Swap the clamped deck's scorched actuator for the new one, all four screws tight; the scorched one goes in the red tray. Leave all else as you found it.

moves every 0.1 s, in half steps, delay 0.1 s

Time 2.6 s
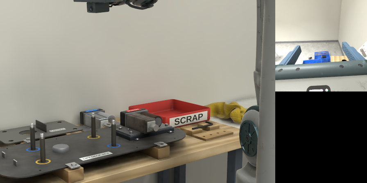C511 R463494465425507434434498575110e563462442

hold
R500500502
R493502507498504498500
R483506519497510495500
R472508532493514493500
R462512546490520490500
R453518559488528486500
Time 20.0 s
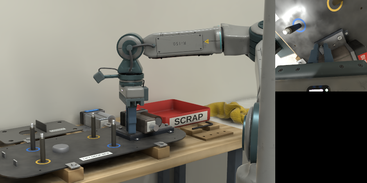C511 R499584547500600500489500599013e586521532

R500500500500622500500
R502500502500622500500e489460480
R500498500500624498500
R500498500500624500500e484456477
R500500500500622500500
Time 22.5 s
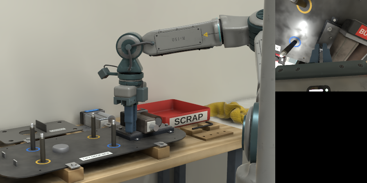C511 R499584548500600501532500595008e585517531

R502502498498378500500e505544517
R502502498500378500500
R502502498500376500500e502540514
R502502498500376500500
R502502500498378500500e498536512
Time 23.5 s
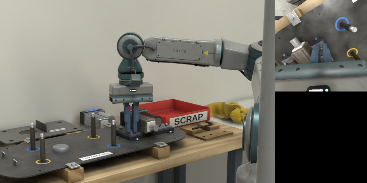C511 R499583547500600500406500465008e586536537

R500502500500376502500e495530507
R498502500500384502500
R498502500500426500500
R498502498500472500500
hold
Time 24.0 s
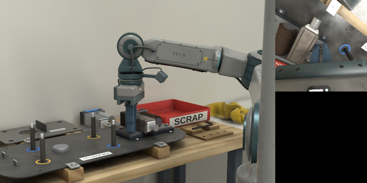C511 R499583548500600500476500403008e585542539

hold
R498502498498550500510e498498500
R498502500498600500505
R498502500500624500500e505478495
R502500500500626500500
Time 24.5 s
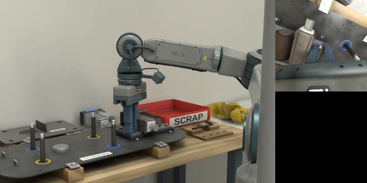C511 R499584547501600500447500415013e585540538

R500500498500624500500e505474493
R500498500500622500500
R500498500500622500500e503472492
R500498500500624498500
R500500500500624498500e504470490
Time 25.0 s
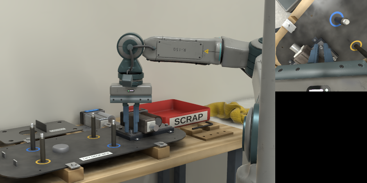C511 R499583547500600500401500512013e586533536

R500500500500622500500
R500500500500622500500e502466488
R500498500500624500500
R500500500500624500500e498464486
R502500502500622500500
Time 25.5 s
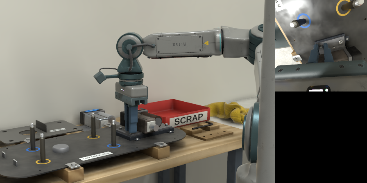C511 R499584547500600500468500595013e586523533

R500500502500622500500e495460483
R500498500500624498500
R502498500500624498500e491458480
R502498500502622500500
R500500500500622500500e488458478
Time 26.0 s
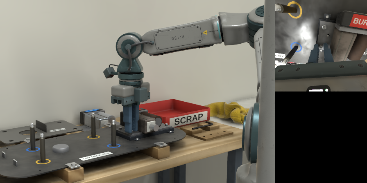C511 R499584548500600500572500570013e584512529

R500500500500624500500
R500500500500624498500e480456474
R502498500500622498500
R500498500500622500500
R500498500500622500500e477458470
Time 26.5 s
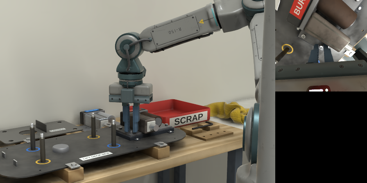C511 R499584547501600500594500466013e579501522

R500498500500622500500
R500500502500614500487e474466473
R500500500500574500500
hold
R500500500500504500500
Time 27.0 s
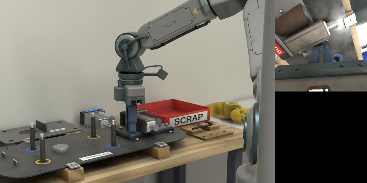C511 R499584547500600500524500403009e573491515

R500500500500492500500
R500500500500450500500
R500500500500404500500e524534526
R500500500500382500500
R500500500500378500500
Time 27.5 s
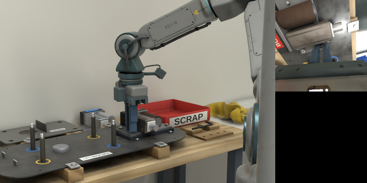C511 R499583547500600500554500416008e575494517

R500500500500378500500e527546533
R500500500500376500500
R500500500498376502500
R500500500500378502500e522548528
R500502500500378502500
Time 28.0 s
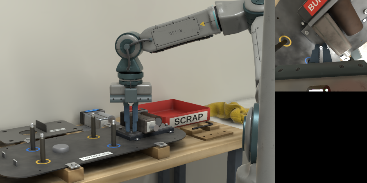C511 R499583548500600500599500513008e581506525

R502502500500378500500
R502502500500378500500e510546522
R502502500500376500500
R502502500500376500500e509546520
R502502500500378500500
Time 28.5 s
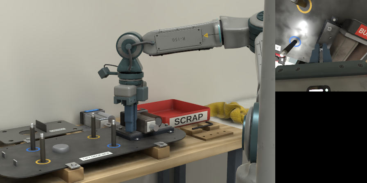C511 R499583548500600500532500595008e585517531

R502502500498378500500e503544517
R502502500498378500500
R502502500500376500500e502538513
R502502500500376500500
R502502502500378500500e498538512
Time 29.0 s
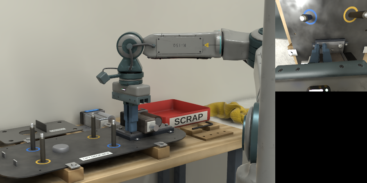C511 R499583547500600500428500570008e586528535

R502502502500378500500
R502502502500376500500e496532510
R502502502500376500500
R500502502500378500500e495528507
R500502502500378500500
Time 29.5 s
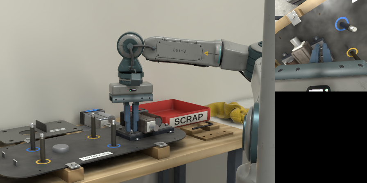C511 R499583548500600500406500465008e586536537

R500502502500378500500e497526506
R500502502500394502500
R500502502500476500500e500508502
R500502502500566500510
R500502502500614498505e506444487
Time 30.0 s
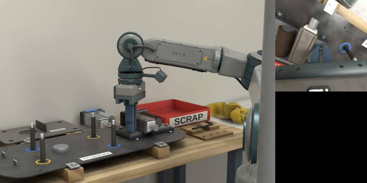C511 R499583548500600499463500407008e585542539

R504502501500624498500
R504498501502626498500
R500500500500624500500e504464489
R502500500500624500500
R502498498500624500500e502466488
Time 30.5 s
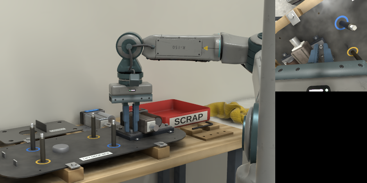C511 R499583548500600500401500489012e586530536

R500498498500624500500
R498500500500624500500
R500500500500624500500e496462485
R500500500500622500500
R502500500500622500500
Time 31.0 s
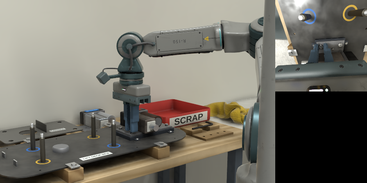C511 R499583548500600500448500585013e585519532

R500498500500624500500e489458480
R500498500500624500500
R500500500500622500500
R502498500500622498500e484456475
R502498500500624500500
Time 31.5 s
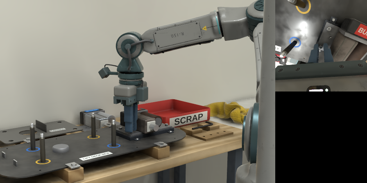C511 R499583548500600500554500584013e583508526

R500500500500624500500
R500498500500622500500e480462476
R502498500500622500500e483470481
R502500500500624500500
R500500498500624498500
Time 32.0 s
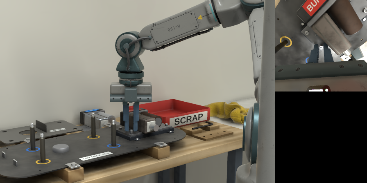C511 R499583548500600500599500488013e578497520

R498498500500622498500e469464470
R500498500500622500500
R502500500500614500500
R500500500500572500500
R498500500500528500500
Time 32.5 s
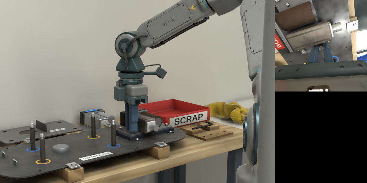C511 R499583547501600500534500406013e570488511

hold
hold
R500500500500498500487
hold
hold
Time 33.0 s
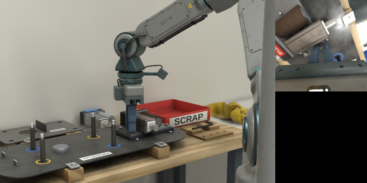C511 R499583547500600500522500402009e569487510

hold
R502500502500492500500
R502500500500450500500
R500500500500406500500e530530527
R500500500500382500500
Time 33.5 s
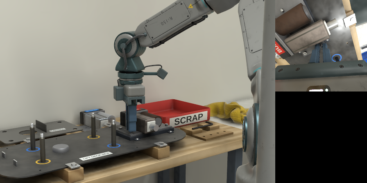C511 R499583547500600500536500407008e570488511

R500502500500378500500
R500502500500378500500
R500502500500378500500e530546536
R500502500498376500500
R500502500498376502500
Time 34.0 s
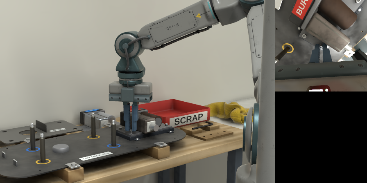C511 R499583548500600501599500489008e578498520

R500502500500378502500
R500502500500378500500e520548528
R500502500500376500500
R500502500500376500500
R502502500500378502500e514548523
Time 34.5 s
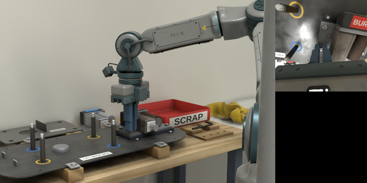C511 R499583548500600500552500585008e583510527

R502504500500378500500
R502504500500378500500e506548521
R500504500500376500500
R500504500498376500500
R500504500500378500500e501542516
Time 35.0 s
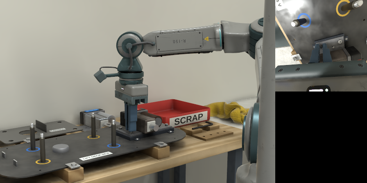C511 R499583547499600500446500584008e586521533

R500504500500378500500
R500504502500376500500
R500504502500376500500e498538512
R500504502500378500500
R500504502500378500500e498536510
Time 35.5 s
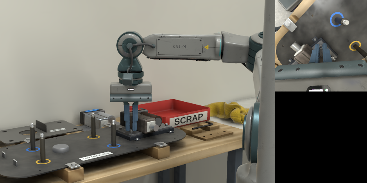C511 R499583547500600500401500487008e586531536

R498504502500376500500
R498504502500376500500e492532509
R498504502500394502500
R498504502500476502500
R498504500500566500510e503486496
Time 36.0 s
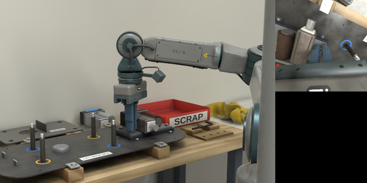C511 R499583548500600500464500407008e585539538

R498504500500614498505
R500504502500624498500e499474494
R502500500500626500500
R498500498500624500500e506470491
R498500498500624500500
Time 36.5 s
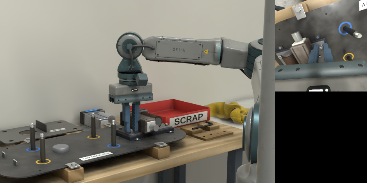C511 R499583548500600499405500467012e586533537

R500500500500624498500e500466490
R500498500500622498500
R500500500500622500500e502464486
R500500500500624500500
R500498500500624500500e496462485
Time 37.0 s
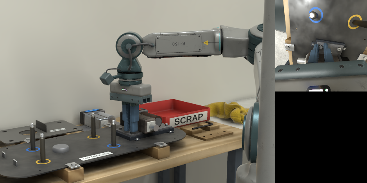C511 R499583548500600500430500571013e585524533

R500498500500622500500
R502500500500622500500e495460481
R500500500500624498500
R500498500500624498500e488456478
R500498500502622500500
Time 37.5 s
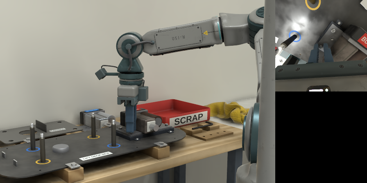C511 R499583548500600500534500594013e584512529

R500500500500622500500e486456475
R500500498500622500500
R500500500500624500500e480458474
R500498500500624500500
R500498502500622500500
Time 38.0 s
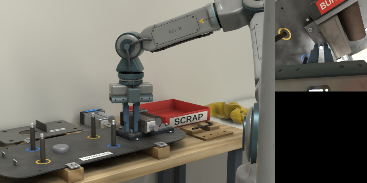C511 R499583547500600500600500510013e579501522

R500498500500622498500e471460469
R500498498500622498500
R500500500500622500500
R500500500500606500487
R500500500500524500500e496496497
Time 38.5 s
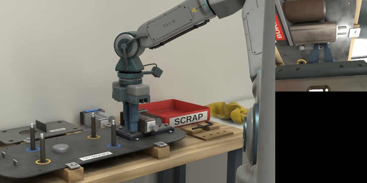C511 R499583547500600500552500415013e572490513

R500500500500434500500
R502500500500386500500
R500500500500376500500e533542534
R500500500500376500500
R500500500500378500500
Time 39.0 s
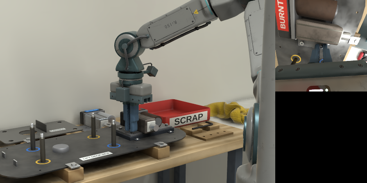C511 R499583547500600501585500448008e575494517

R500500500500378500500e527546533
R500500500498378500500
R498500500498378502500
R498502500500376502500e520548528
R498502500500376502500
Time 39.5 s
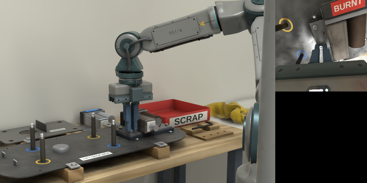C511 R499583547501600500584499554008e581506525

R498502500500378502500e514548525
R498502500500378502500
R498502500500376502500e508548522
R498502500500376500500
R498502500498378500500e505546519
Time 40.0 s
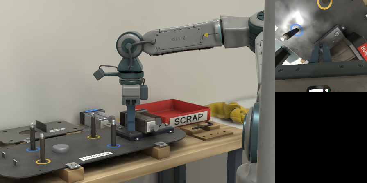C511 R499583548500600500488500599008e585518531

R498502500498378502500
R498502500498376502500
R498502500500376502500e504540513
R498502500500376502500
R498502500500378502500e498538512
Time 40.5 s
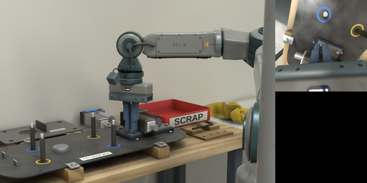C511 R499583548500600500405500532008e586528535

R498502500500378500500
R498500500500376500500e496532510
R498498500500376502500
R498498500500376502500e495528507
R500496500500386500500
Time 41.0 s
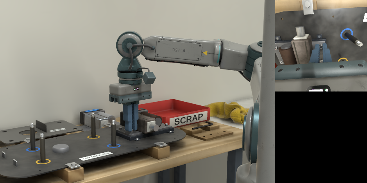C511 R499582548500600500430500428008e585536538

R500498500500428500500
R500498500500472500500
hold
hold
R500482500500518500500e498496500
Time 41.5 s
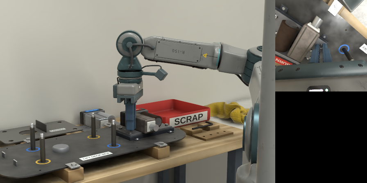C511 R499582548500600500478500402008e585539538

R502464500500538500500
R511446506500564500500
R522436512500588500500e521420473
R541440519500604500500e537412464
R558456526500610500500
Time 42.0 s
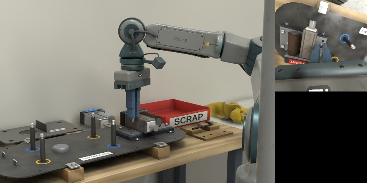C511 R501572549500600500439500421008e586530535

R577478537500612500500
R588492543500612500500
R594498546500612498500e564474460
R594498546500614498500e558476459
R594500546500614498500e554474458
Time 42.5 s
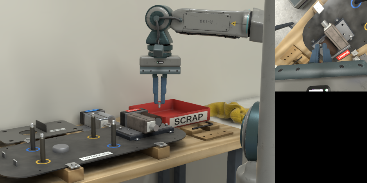C511 R521566559500600500401500511008e602517525

R594500544500614500500e546472459
R590506544500612500500e539476462
R584514541500612498500e530478467
R568532532500614498500e521482473
R551552525500612498500e513490482
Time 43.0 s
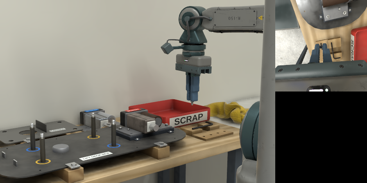C511 R545567570500600500459500591008e613510515

R530572515500606500500e505498493
R515582507500598500500e500502502
R506572501502576498500e497502506
R502550500502552498500
R500526500500526500500
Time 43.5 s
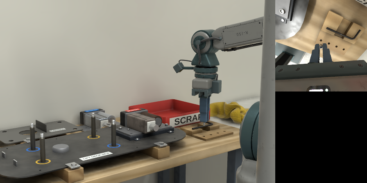C511 R553585574500600500547500588008e614509514

hold
hold
R498498500500500500500
hold
R500500500
R500506498
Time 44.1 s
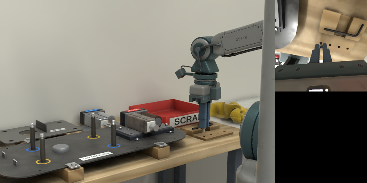C511 R553588574500600500557500582008e614510514

R501512496
R501516496
R500516498
R500516500
R500514500
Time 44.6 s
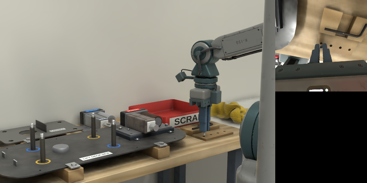C511 R553591573500600500557500582008e614511515

R500510500
R500506500
hold
hold
R500502500500500500510
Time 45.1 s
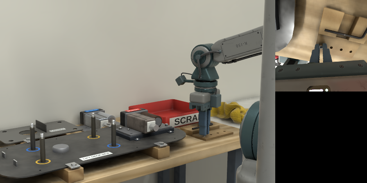C511 R553593574500600500557500582008e614512515

R500502500500500500508
hold
hold
R500496500
R498484500
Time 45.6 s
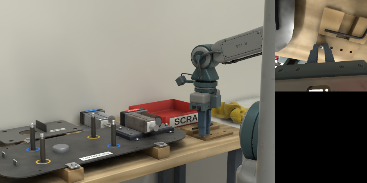C511 R553594574500600500557500582016e614512515

R498468500500504500500
R494452501500516500500
R487446502500530500500
R475456502500556500500
R465474502500580500500e462468500
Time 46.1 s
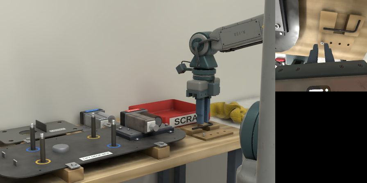C511 R551584574500600500569500572016e612507513

R459488505500596500500e453472504
R454496506500604500500e446472505
R452498506500608500500e442470504
R453500504500610498500e440472504
R455500504500610498500
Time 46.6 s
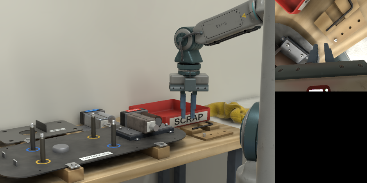C511 R539581575500600500599500489016e599499514

R455500504500608500500
R455498504500608500500
R454498506500608500500
R452500506500610500500
R455500504500608500500e447490501
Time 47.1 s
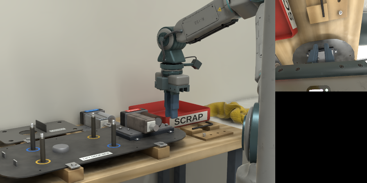C511 R527581576500600500545500411016e583493514

R457500505500602498500e451494502
R461500503500594498500
R469500503500572500500
R480498501502548500500
R492500501502524500500
